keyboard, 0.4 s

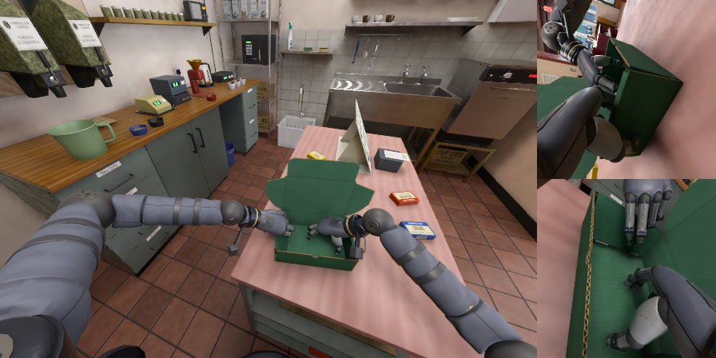R 193 581 345, 0 100 2, -81 -1 58, 79, tips 15 0 124, 23 94 125, 6 94 125, -10 40 66, -21 39 59. L 46 555 387, 30 82 49, -94 15 32, 28, tips 15 -27 123, 24 -71 125, 6 -68 124, -10 -40 63, -21 -39 57. Base. Camera 598, 0 63 77, 100 0 0

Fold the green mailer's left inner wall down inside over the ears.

R> z7 middle 1 1 -1 L> a3 f16 w1 j3 x21 thumb 0 -7 -3 index -1 3 -1 middle 0 4 -1 ring 0 -1 -4 little -1 -1 -3
